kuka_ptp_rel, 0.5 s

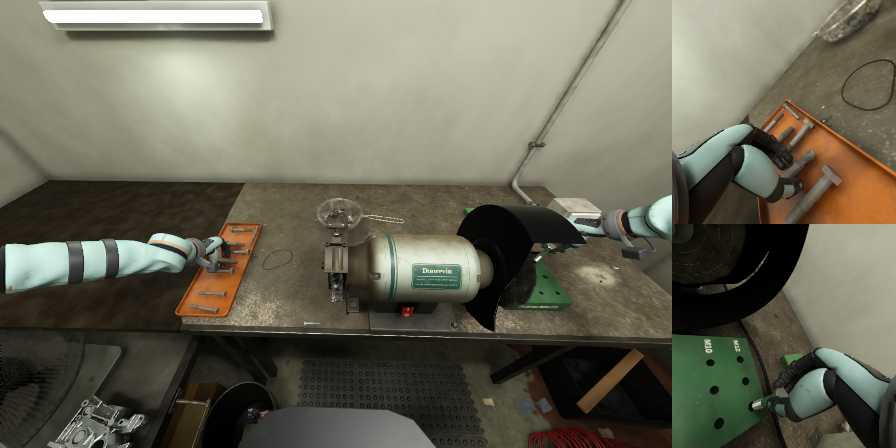R joints 31 77 -21 67 125 -73 -28, 499 -537 112, 4 -2 -100, 85 52 2, 11, tips 13 28 104, 18 50 105, 3 54 105. L joints 67 80 -94 105 40 -37 90, 506 348 18, 10 -2 -99, -99 3 -10, 21, tips 13 -23 104, 17 -56 105, 3 -56 105. Torso joints 322. Base. Head 2 40. Camera 103 3 548, 73 2 -68, 3 -100 0

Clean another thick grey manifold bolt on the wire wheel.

R: PTP_REL {A1 0.10, A2 -0.06, A3 -0.04, A4 -0.09, A5 -0.04, A6 -0.06, A7 0.02}
R: GRIP(0.0)
L: PTP_REL {A1 -0.29, A2 -0.19, A3 0.11, A4 -0.21, A5 -0.37, A6 0.02, A7 0.33}
L: GRIP(20.5)
